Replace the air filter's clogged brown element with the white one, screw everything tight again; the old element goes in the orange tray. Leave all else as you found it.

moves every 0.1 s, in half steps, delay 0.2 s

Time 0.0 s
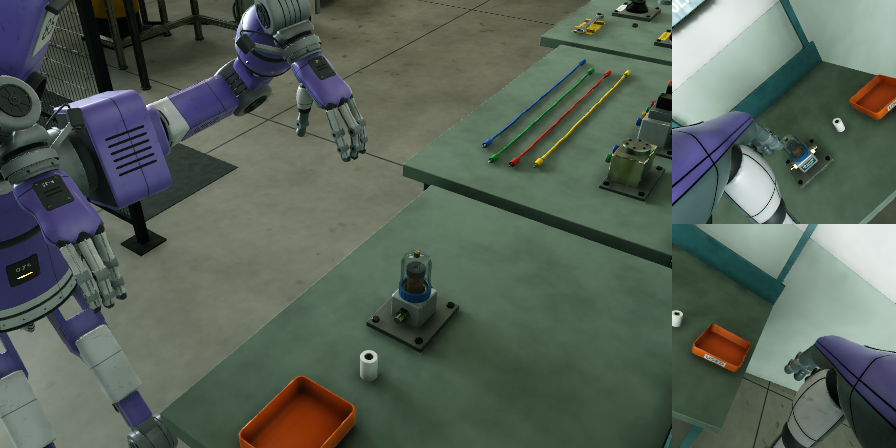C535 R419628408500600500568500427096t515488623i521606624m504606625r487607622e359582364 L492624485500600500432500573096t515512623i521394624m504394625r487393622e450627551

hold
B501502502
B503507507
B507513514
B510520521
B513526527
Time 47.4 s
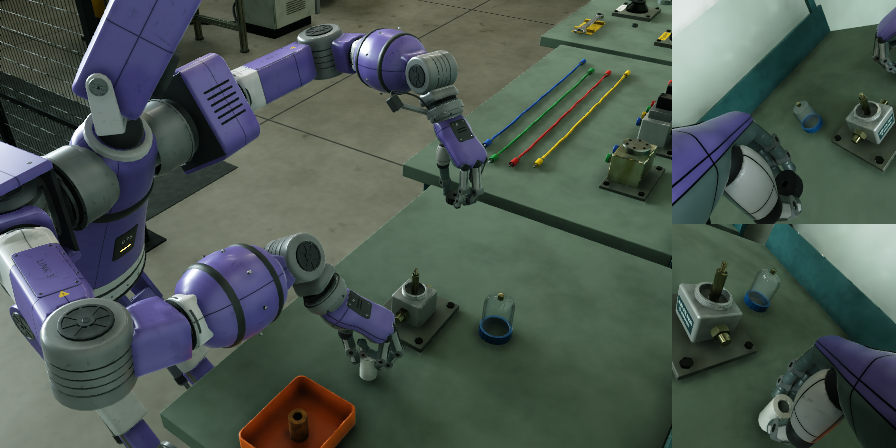C535 R508684421500600500599500484020t515528624i524563626m506563625r490540563e429628372 L550657491500600500448500585024t515474624i524435626m506435625r490457555e491617569

R500476500r500501497
R500490500t502511497
Rt502512497i499493498r500501497
Rr500501498
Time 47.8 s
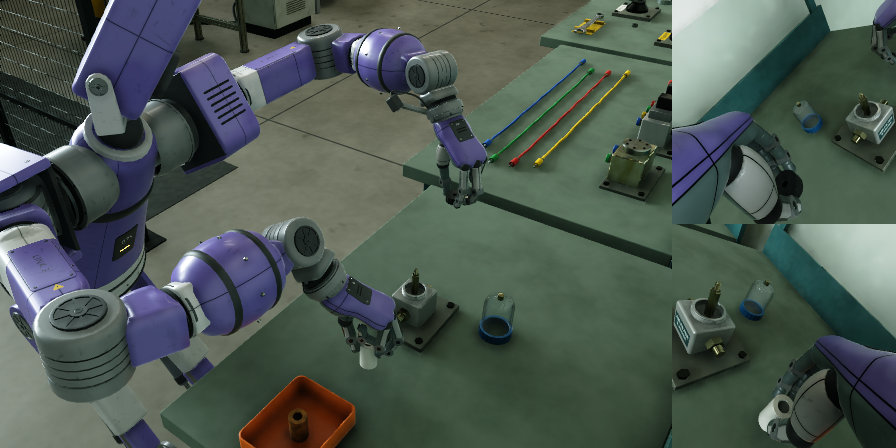C535 R508678421500600500599500484020t514528625i524562626m507563625r490541559e429624372 L550656491500600500448500585024t515474624i524435626m506435625r490457555e491617569

R500496502i499492497
R503476505r500501499 Lt503481495i498512496
R509452514t502512497r500501499
R522442533t502513497m500496499
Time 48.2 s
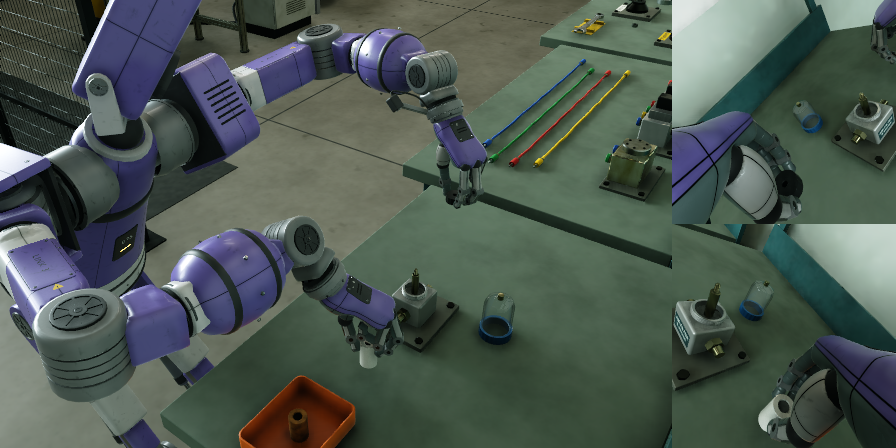C535 R508677421500600500599500484020t515528624i524562626m507563625r490542557e429624372 L550657491500600500448500585024t515474624i524435626m506435625r490457555e491617569

R533442551
R542442565
R545444572i498491498m499495498
R547448572
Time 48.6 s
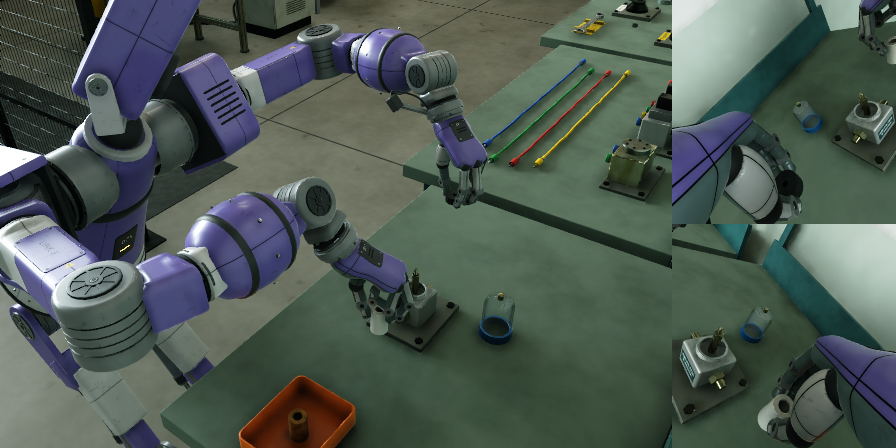C535 R513665429500600500599500484020t515528624i524562626m507563625r490543556e434618377 L550656491500600500448500585024t515474624i524435626m506435625r490457555e491617569

R545454572
R543470570
R539490561
R528508544
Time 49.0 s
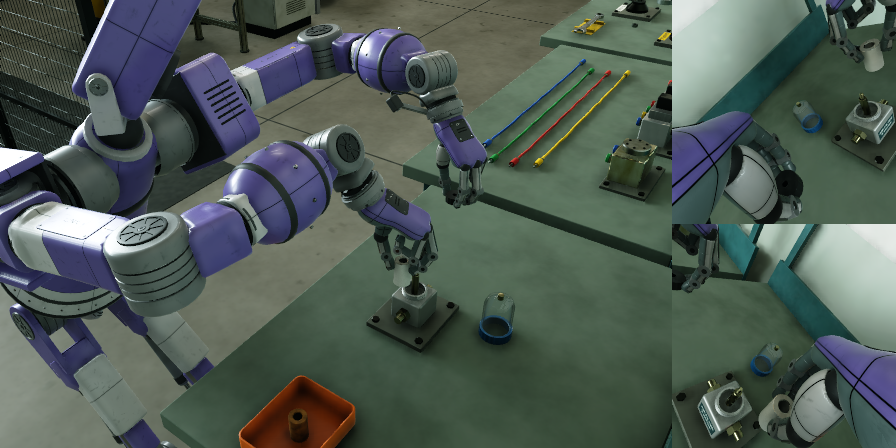C535 R523654444500600500599500484019t515528625i523562626m506563625r490543556e446612391 L550656491500600500448500585024t515474624i524435626m506435625r490457555e491617569

R517518528
R508516512
hold
hold
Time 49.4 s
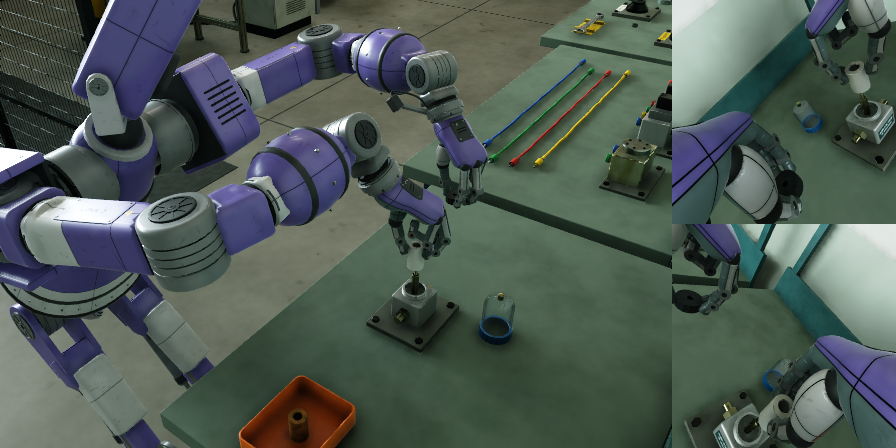C535 R529656453500600500599500484019t515528625i523562626m506563625r490543556e452612401 L550657491500600500448500585024t515474624i524435626m506435625r490457555e491617569

hold
hold
R500506500
R500510500
R500514500
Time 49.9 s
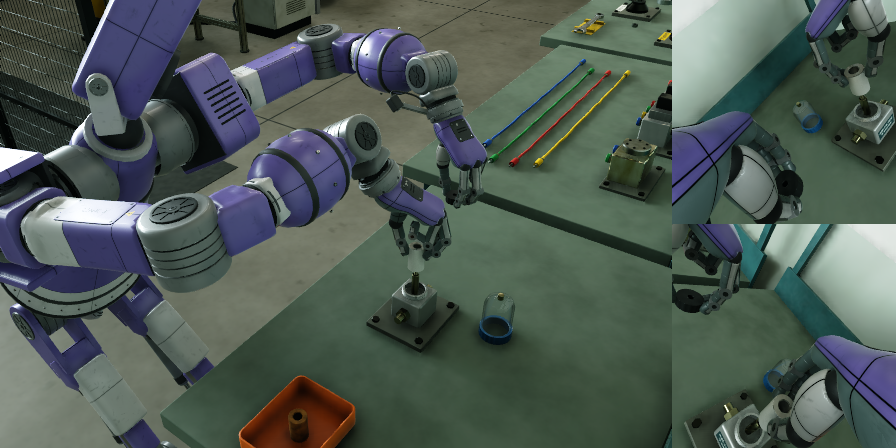C535 R529656453500600500599500484019t515528625i523562626m506563625r490543556e452612401 L550656491500600500448500585024t515474624i524435626m506435625r490457555e491617569

R500516500
R500518502
R500518502
R500522500
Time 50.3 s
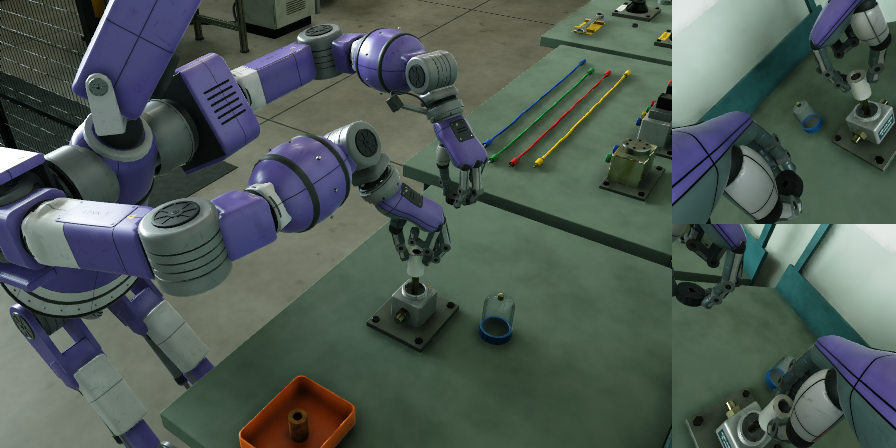C535 R529660453500600500599500484019t515528625i523562626m506563625r490543556e452614401 L550657491500600500448500585024t515474624i524435626m506435625r490457555e491617569

R500528500
R500530498
R500530500
R500526500
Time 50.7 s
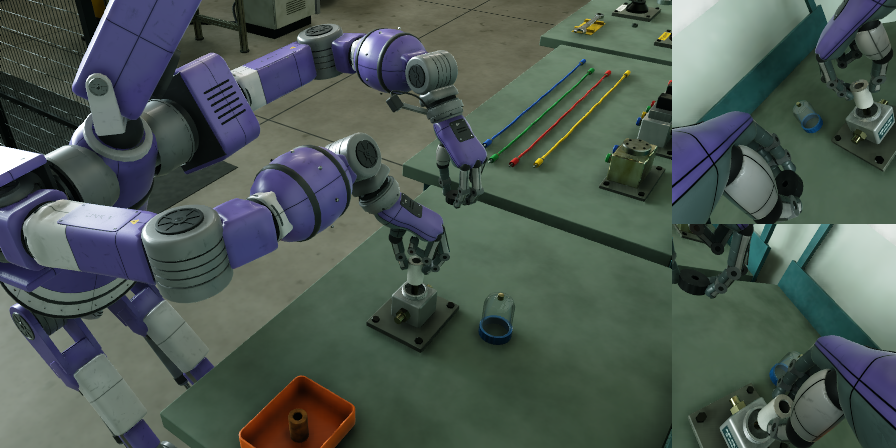C535 R529665453500600500599500484019t515528625i523562626m506563625r490543556e452616401 L550657491500600500448500585024t515474624i524435626m506435625r490457555e491617569

R500522500i499490496
R500516500
R500508500
R500504500
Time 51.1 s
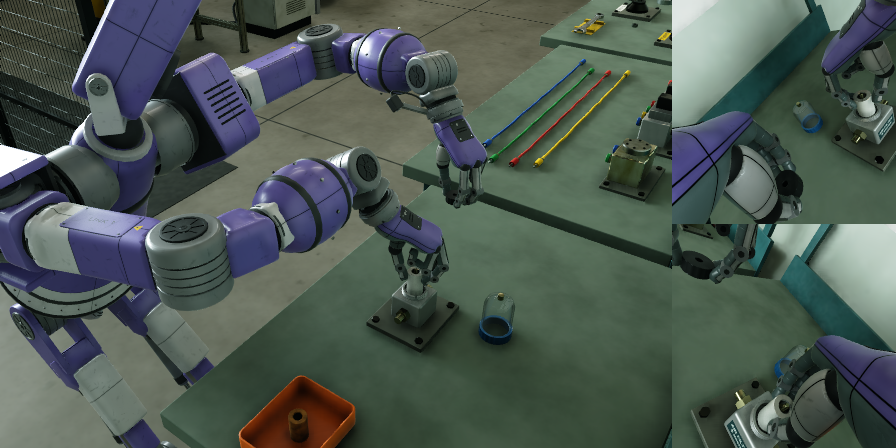C535 R529670453500600500599500484019t515528625i524562626m506563625r490543556e453619401 L550656491500600500448500585024t515474624i524435626m506435625r490457555e491617569

Rm501497499
hold
R500500500
Rt502510497i498493498m500497499
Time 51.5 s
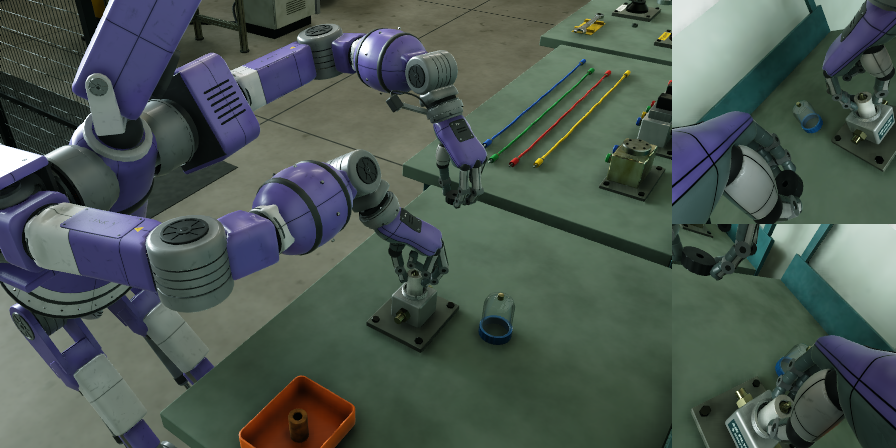C535 R529671453500600500599500484019t514528625i524561625m506563625r490543556e453620401 L550656491500600500448500585024t515474624i524435626m506435625r490457555e491617569

Rt501503499i499498499m500499499
Rt500499500i500501500m499500500
Rt500499500m500501500
Rt500499500i500502500m500502500
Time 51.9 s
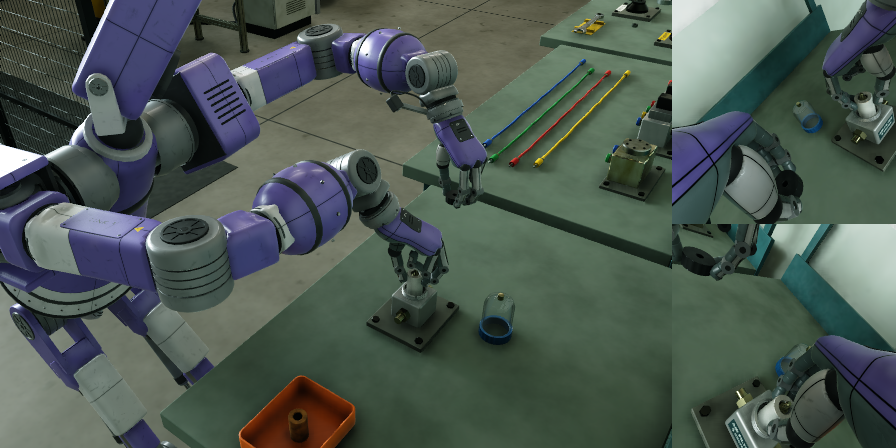C535 R529671453500600500599500484021t514527624i524562625m507563625r490543556e453620401 L550657491500600500448500585024t515474624i524435626m506435625r490457555e491617569

Rt500498500i500502500m500503500
Rt500495500i500507500m500506500r500499502
Rt501490500i500512500m500511500r500499505
Ri500512500m500511500r500499505
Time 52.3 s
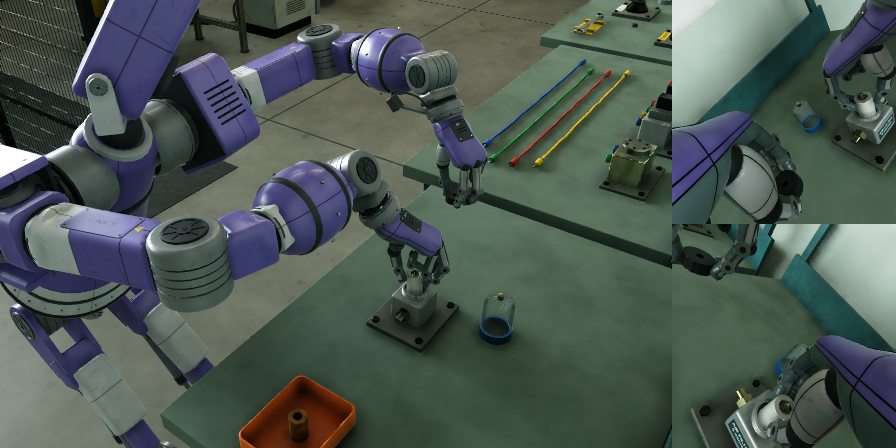C535 R529671453500600500599500484025t514525625i524565625m506566625r490543556e453620401 L550656491500600500448500585024t515474624i524435626m506435625r490457555e491617569

Rt501495500r500499506
Ri500503500r500499505
Rr500499504
R500496500
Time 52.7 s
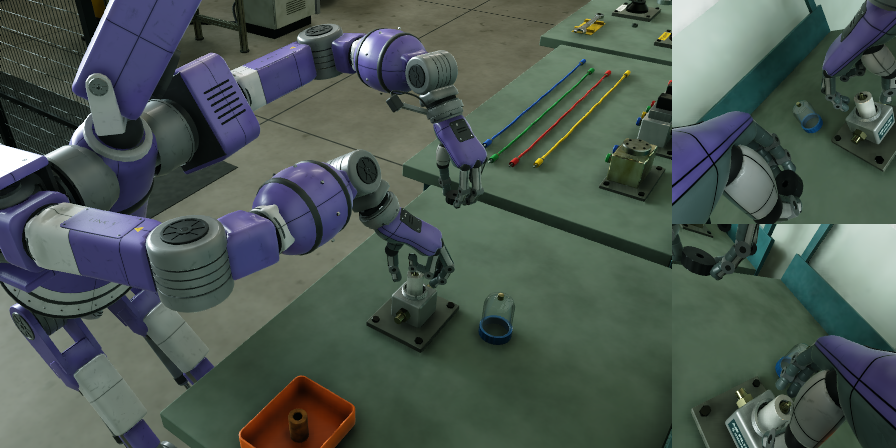C535 R529671453500600500599500484046t515516625i524577625m506577625r490541562e453620401 L550656491500600500448500585024t515474624i524435626m506435625r490457555e491617569

R500472500r500500501
R498444498r500500501 L499500496
R491424486 L488500477500498500500
R481420472 L476500457
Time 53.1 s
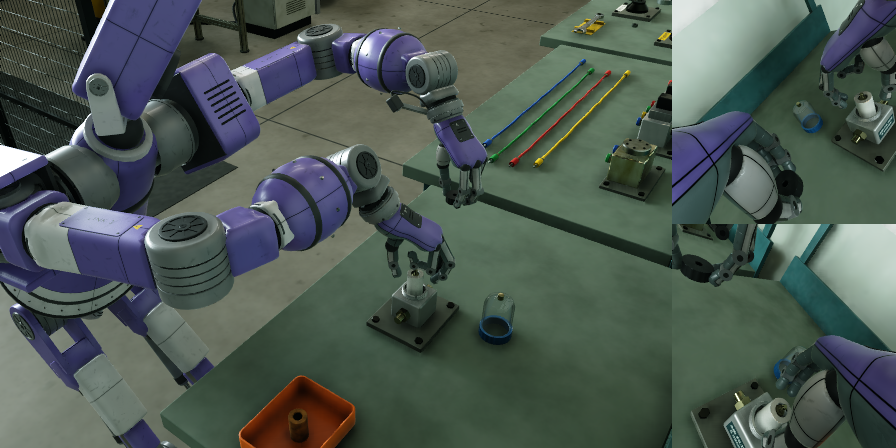C535 R529667453500600500599500484047t515516625i524577625m506577625r490540565e453619401 L550657491500600500448500585024t515474624i524435626m506435625r490457555e491617569

R464440444 L466500436500496500500e516494481
R448468421 L460502423500494500500
R440484409 L456504414500494500500
R438486408 L452500411498494500500
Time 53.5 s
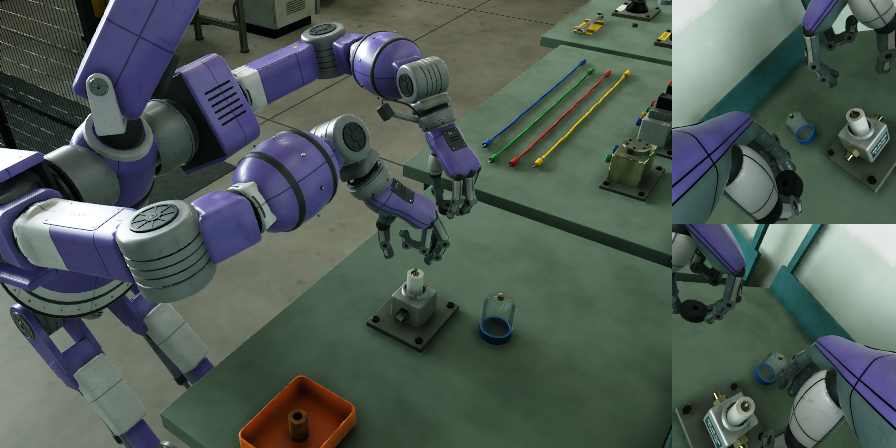C535 R523653445500600500599500484047t515516625i524577625m506578625r490540566e448611395 L544657481500600500446500584024t515474624i524435626m506435625r490457555e493615566

R440488409e429496427 L453502415498494500500
R440488409e420496429 L457504418500494500500
R440488411e419500437 L463508430500496500500
R440488409e415504443 L470516443500496500500
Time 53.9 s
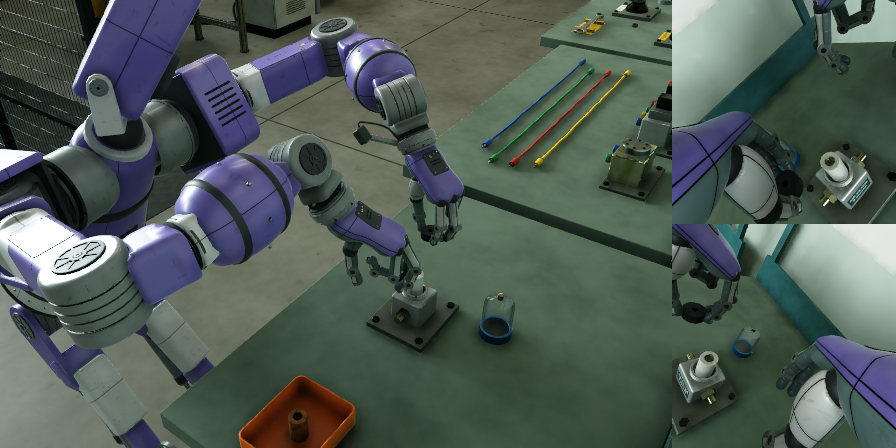C535 R510650425501600500599499484047t515516625i524577625m506578625r490540566e434610378 L534657463500600500442500581024t515474624i524435626m506435625r490457555e499610557

R447490418 L482524466
R451490427 L491528484
R462492444 L498520498
R472494458
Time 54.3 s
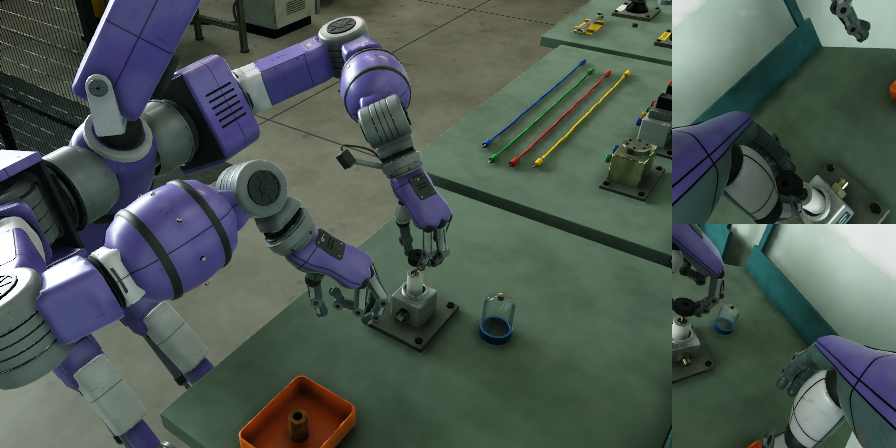C535 R498648407501600500599499484047t515516625i524577625m506578625r490540566e416611366 L529661453500600500440500580024t515474624i524435626m506435625r490457555e503607547

R485496475
L500500500
R500500500
hold
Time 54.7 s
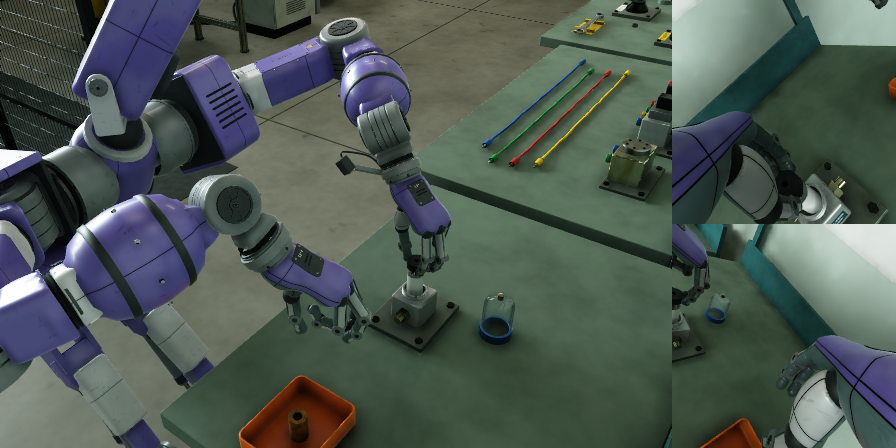C535 R492646399500600500599500484047t515516625i524577625m506578625r490540566e406612361 L529663453500600500440500580024t515474624i524435626m506435625r490457555e503608547

hold
L500502500
L500506500
L500508500
L500508500
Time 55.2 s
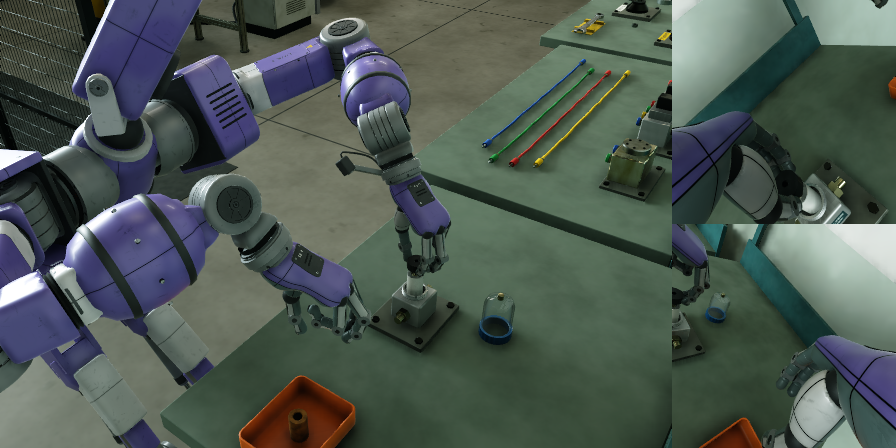C535 R492646399500600500599500484047t515516625i524577625m506578625r490540566e406612361 L529663453500600500440500580024t515474624i524435626m506435625r490457555e503608547

L500506500
L500506500
L500506500
L500506500500506500500
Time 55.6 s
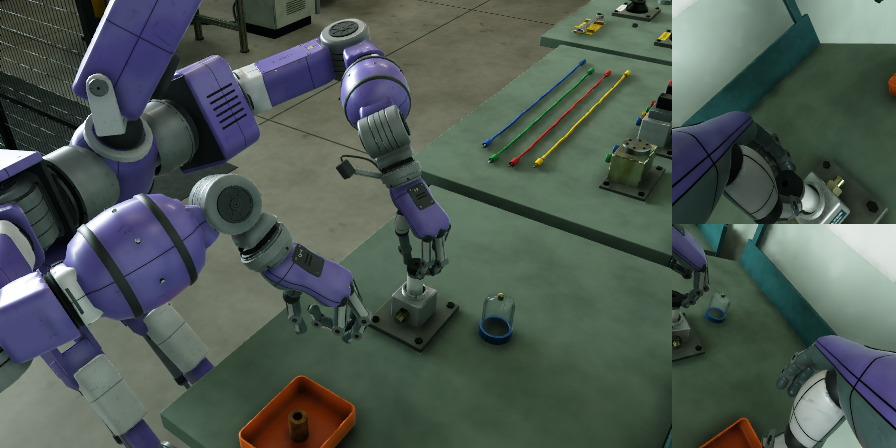C535 R492646399500600500599500484047t515516625i524577625m506578625r490540566e406612361 L529665453500600500440500580024t515474624i524436626m506435625r490457555e504608547

L500504500500534500500e500518508
L500502500500566500500
L500502500500584500500
L500502500500586500500
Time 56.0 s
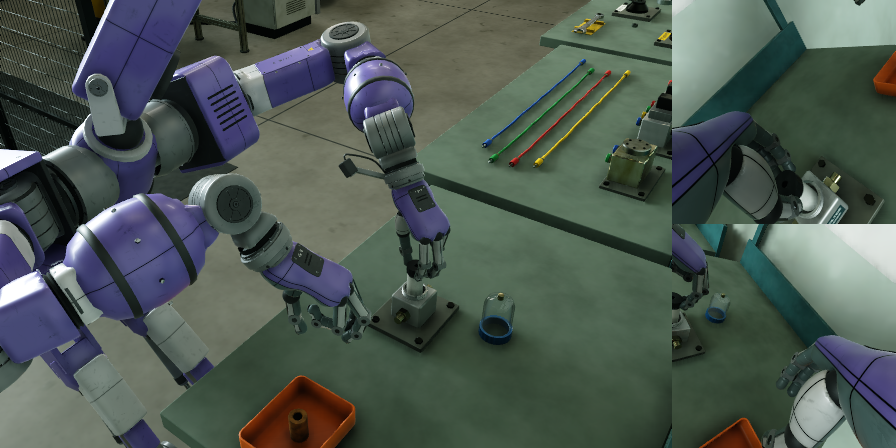C535 R492646399500600500599500484047t515516625i524577625m506578625r490540566e406612362 L529666453500600500454500589023t515474625i524436626m506435625r490457555e504610547

L500502500500588500500
L502502500500594500500e523530454
L500502500500580502500t501481495i498511497m500507497
L500502500500544502500
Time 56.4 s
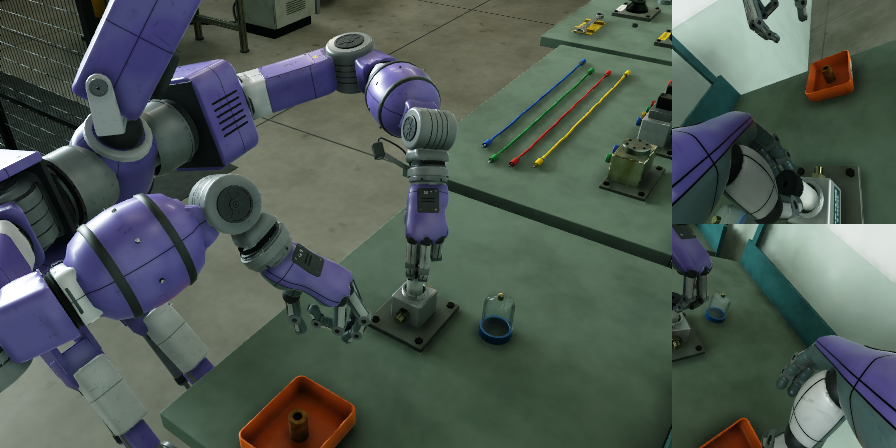C535 R492646399500600500599500484047t515516625i524577625m506578625r490540566e406612361 L529666453500600500516500599023t516474625i524435626m506435625r490457555e506614545

hold
hold
hold
hold
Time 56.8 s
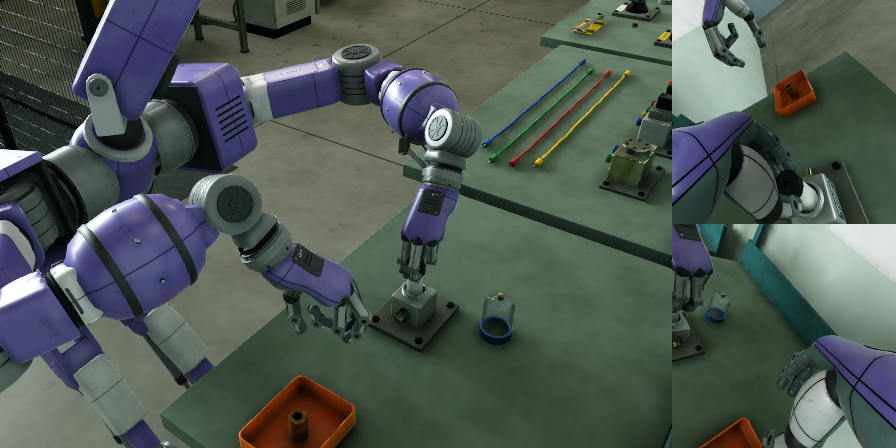C535 R492646399500600500599500484047t515516625i524577625m506578625r490540566e406612361 L529666453500600500542500591024t516474625i524435626m506435625r490457555e508617538

L500498498t500485496i499509497m500506498
L498496498t500494499i499503499m500502499
L499496496t500501500i500499500m500499500
L497498493t500501500i500498500
L496498489t500501500i500498500m500498500
L494498487t500500499i500497500m500497500
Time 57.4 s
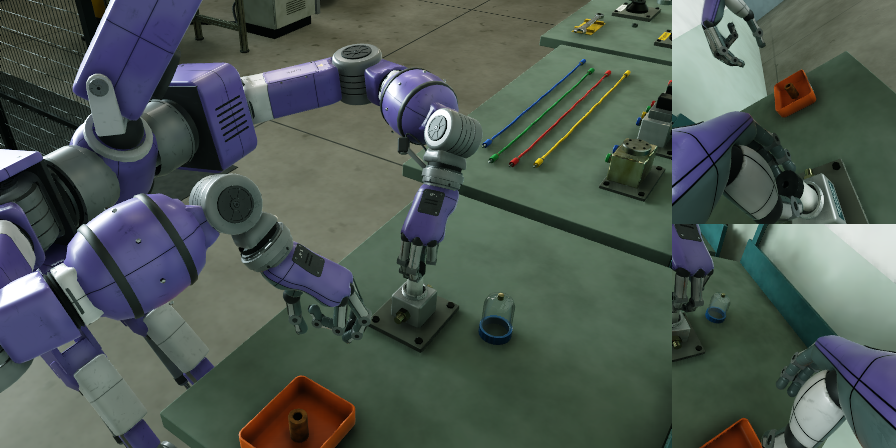C535 R492646399500600500599500484047t515516625i524577625m506578625r490540566e406612361 L529665453500600500542500591026t516476625i524435626m506435625r490457555e508617538

L504500478500492500500t500501499i500494500m500494500r500501501
L512500472500486500500t500501499i499492500m500493500r500501505
L509498467500482500500t499497499r500501505
L501500465500482498500t499493499r500501505
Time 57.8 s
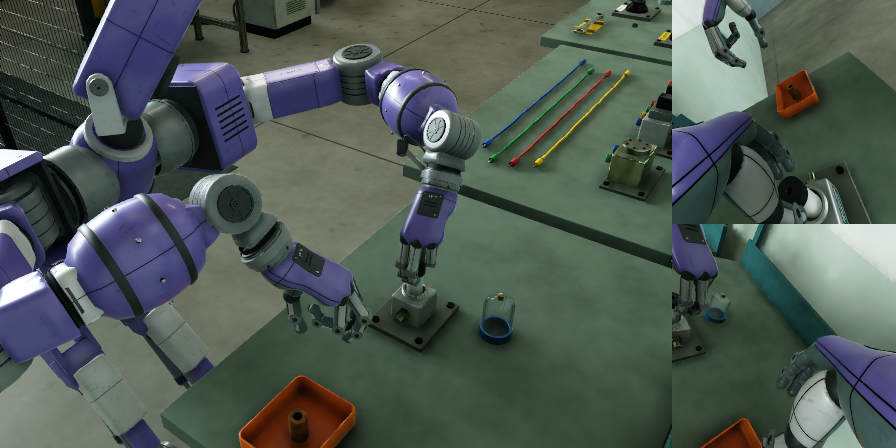C535 R492646399500600500599500484047t515516625i524577625m506578625r490540566e406612362 L528665450500600500540500591038t516485625i525431626m506431625r490457555e509616536

L491500472498482498500t501489499r500501505
L482498478498482500500t504488499r500501505
L475500491500482500500t508489500i500501500r500501504
L473502501502482500500t510493500
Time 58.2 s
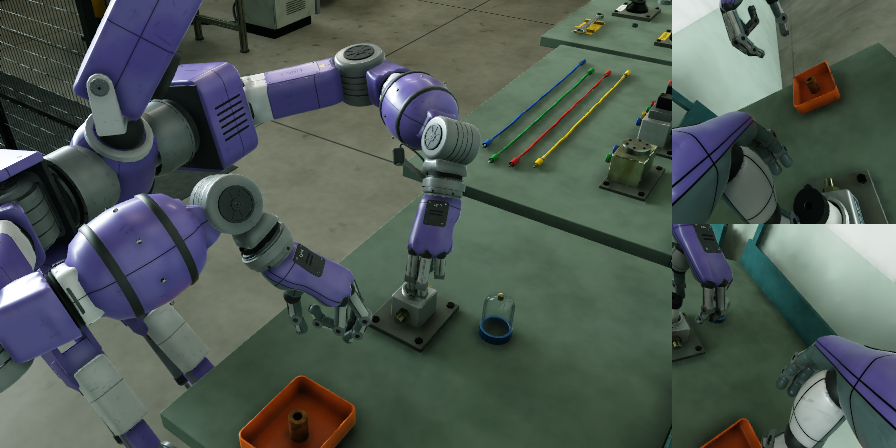C535 R492647399500600500599500484047t515516625i524577625m506578625r490540566e406612361 L530665444501600500529500596046t508487624i524425626m507426625r490459562e509615533

L479502514500482502500t511500501
L489502524500480502500t508505501
L501502529500480500500t505508502
L511504527500482500500t501510502
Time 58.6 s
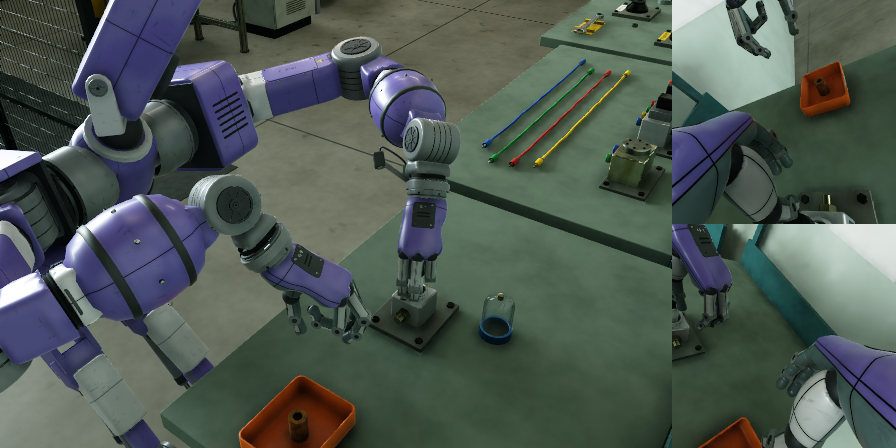C535 R492646399500600500599500484047t515516625i524577625m506578625r490540566e406612361 L525665443500600500517500599030t516471623i524426626m507426625r490460566e508613536

L522504525500482500500t497512502
L529504518500482500500t494511502
L535504507500482500500t493510501
L536502495500482500500t489504500
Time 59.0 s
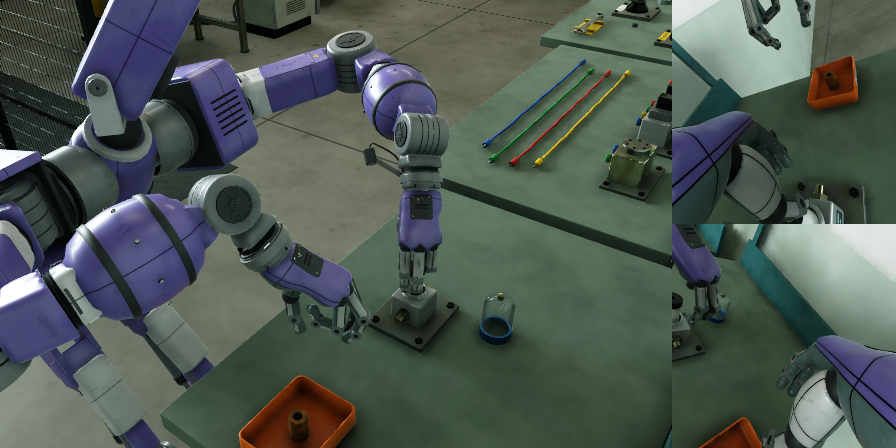C535 R492646399500600500599500484047t515516625i524577625m506578625r490540566e406612361 L526665448500600500504500600035t526477624i524426626m507426625r490460566e506612542

L528502483500482498500
L519502475500482498500t490492500
L505500473500482500500t494488500
L495500475500484500500t499486500e503492484
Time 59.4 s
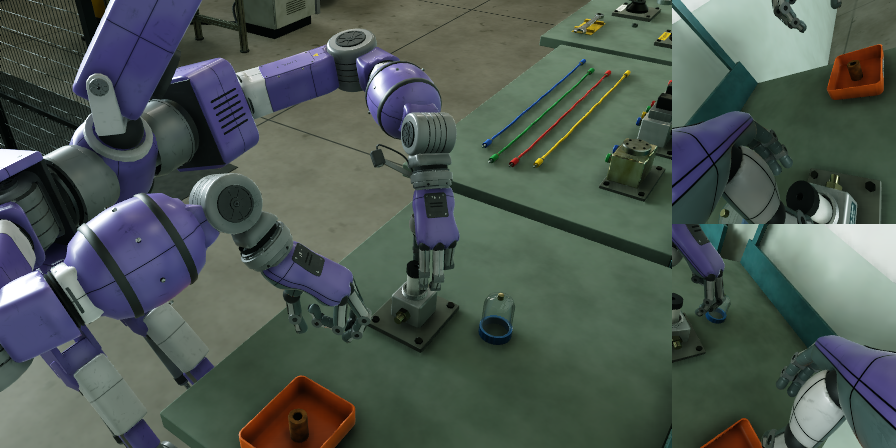C535 R492646400500600500599500484047t515516625i524577625m506578625r490540566e406612362 L532665448500600500490500600052t516493625i524426626m507426625r490460566e507611541

L483500480498482500500t505487499e502496492
L478500489498482500500t509489500e498492502
L475502503500482500500t510496500
L478502516500480500500t510502501
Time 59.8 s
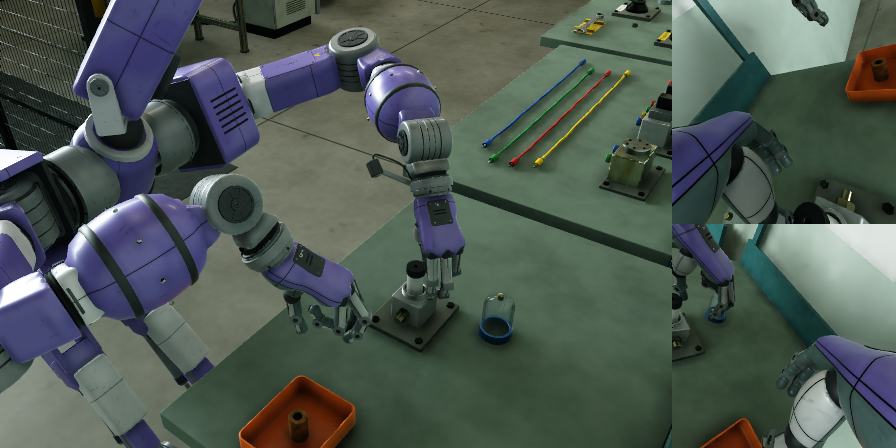C535 R492646399500600500599500484047t515516625i524577625m506578625r490540566e406612361 L532665443500600500478500598039t505480623i524426626m507426625r490460566e507609537

L487504524500480500500t508507501
L496504530502482500500t505512502
L508504532502482500500t501515503
L521504531500482500500t496516503
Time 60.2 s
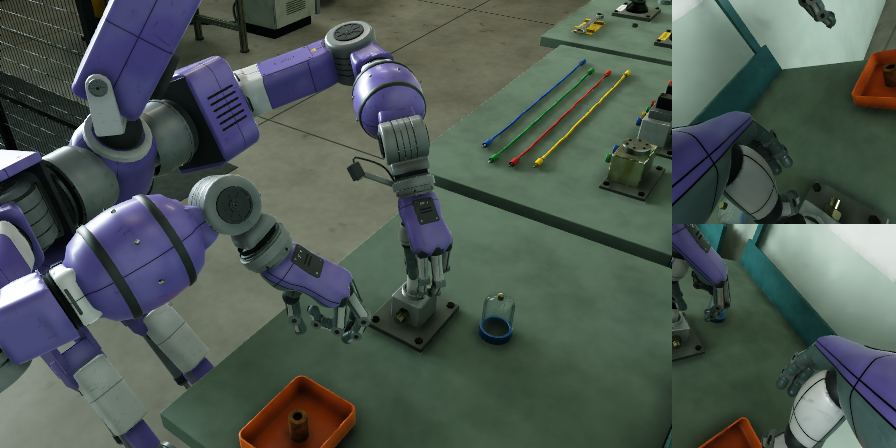C535 R492646399500600500599500484047t515516625i524577625m506578625r490540566e406612361 L528665444500600499466501594027t518468622i524426626m507426625r490460566e506607540

L530504522500482500500t493514502
L537506511500482500500t492508501
L535504497500482498500t491500500
L527500487500482498500t491493499
